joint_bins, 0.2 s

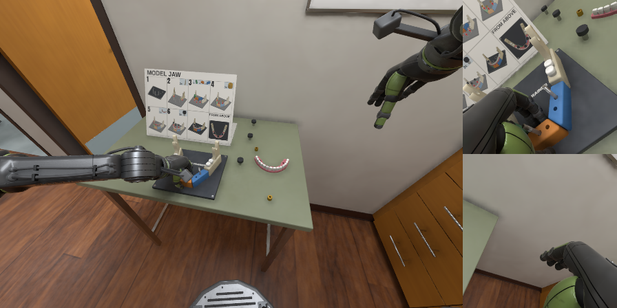R joints 122 69 -86 110 -103 104 -117, 440 -373 1156, 1 -1 -100, 87 -50 1, 96, tips 15 -12 123, 21 106 124, 4 106 125, -13 107 122, -28 104 102. L joints 98 52 -111 125 47 -58 72, 453 145 893, 3 0 -100, -95 30 -3, 33, tips 15 -23 124, 23 -71 125, 7 -71 126, -10 -42 58, -22 -40 52. Torso joints 382. Base. Head -3 44. Camera 104 -5 1354, 72 -3 -70, -5 -100 0

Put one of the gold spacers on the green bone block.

128 128 128 128 128 128 128 255 128 128 128 128 128 128 128 128 128 128 128 128 128 128 128 128 128 128 128 128 128 128 89 128 128 128 128 129 128 128 129 128 128 131 129 128 127 130 128 128 128 128 128 128
